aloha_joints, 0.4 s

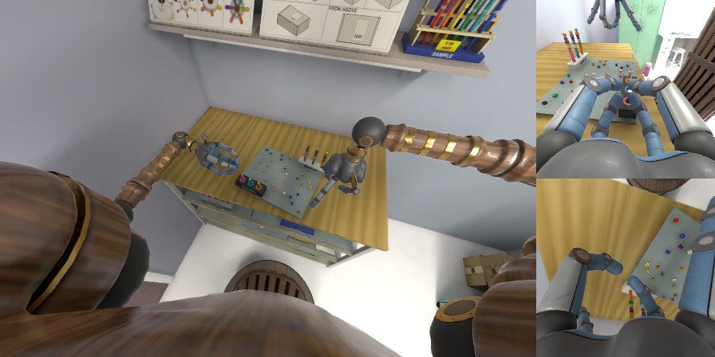R joints 53 86 -101 128 80 -84 24, 521 -185 992, 0 0 -100, 62 79 -1, 20, tips 0 -20 163, 144 0 159, 0 20 163, -144 0 160. L joints 75 47 -87 82 127 -96 43, 553 260 962, -24 -96 -16, -68 4 73, 19, tips 0 20 179, 20 0 179, 0 -19 179, -19 0 179. Torso joints 388. Base. Camera 105 13 1619, 53 10 -84, 19 -98 0
[1.309, 0.825, -1.518, 1.426, 2.222, -1.682, 0.753, 0.10, 0.000, 0.020, 0.179, 0.020, 0.000, 0.179, 0.000, -0.019, 0.179, -0.019, 0.000, 0.179, 0.925, 1.502, -1.762, 2.241, 1.397, -1.469, 0.426, 0.10, 0.000, -0.020, 0.163, 0.144, 0.000, 0.159, 0.000, 0.020, 0.163, -0.144, 0.000, 0.160, 0.388, 0.000, 0.000, 0.000]

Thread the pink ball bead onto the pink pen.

[1.328, 1.013, -1.546, 1.549, 2.027, -1.506, 0.999, 0.10, 0.000, 0.020, 0.179, 0.020, 0.000, 0.179, 0.000, -0.019, 0.179, -0.020, 0.000, 0.179, 0.725, 1.441, -1.720, 2.191, 1.376, -1.530, 1.106, 0.10, 0.000, -0.020, 0.163, 0.146, 0.000, 0.158, 0.000, 0.020, 0.163, -0.147, 0.000, 0.156, 0.390, 0.000, 0.000, 0.000]
